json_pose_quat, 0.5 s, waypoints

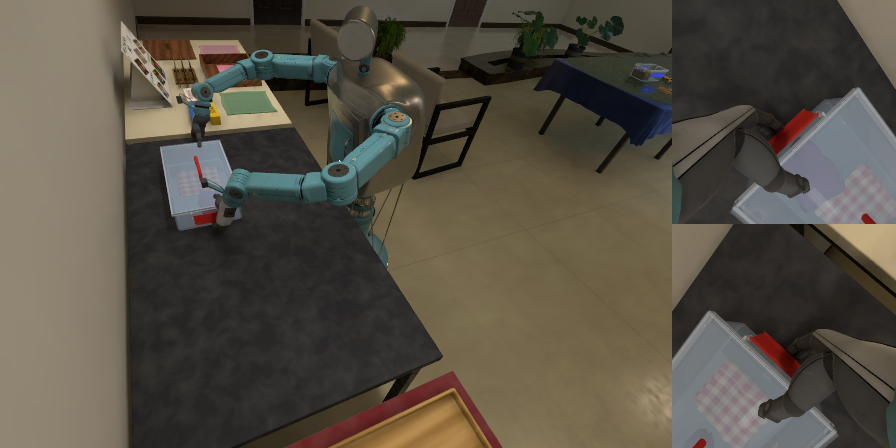R 655 -219 61, 13 87 -47, 18 -49 -85, 70, tips 15 5 125, 23 91 126, 7 88 125. L 648 149 62, 17 -87 -47, -17 -50 85, 68, tips 16 -5 125, 24 -90 125, 6 -86 125. Base. Camera 702 1036 850, -36 -62 -69, -91 39 12
{"right": {"position": [0.655, -0.219, 0.061], "rotation": [0.503, -0.858, -0.043, -0.100], "gripper": 0.070, "thumb": [0.015, 0.005, 0.125], "index": [0.023, 0.091, 0.126], "middle": [0.007, 0.088, 0.125]}, "left": {"position": [0.648, 0.149, 0.062], "rotation": [0.501, 0.857, -0.029, 0.116], "gripper": 0.068, "thumb": [0.016, -0.005, 0.125], "index": [0.024, -0.090, 0.125], "middle": [0.006, -0.086, 0.125]}, "base": [0.000, 0.000, 0.000]}

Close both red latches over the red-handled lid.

{"right": {"position": [0.654, -0.224, 0.067], "rotation": [0.414, -0.905, -0.047, -0.084], "gripper": 0.058, "thumb": [0.015, 0.016, 0.125], "index": [0.024, 0.086, 0.126], "middle": [0.007, 0.086, 0.125]}, "left": {"position": [0.648, 0.154, 0.068], "rotation": [0.414, 0.905, -0.031, 0.095], "gripper": 0.057, "thumb": [0.015, -0.015, 0.125], "index": [0.024, -0.082, 0.125], "middle": [0.006, -0.084, 0.124]}}
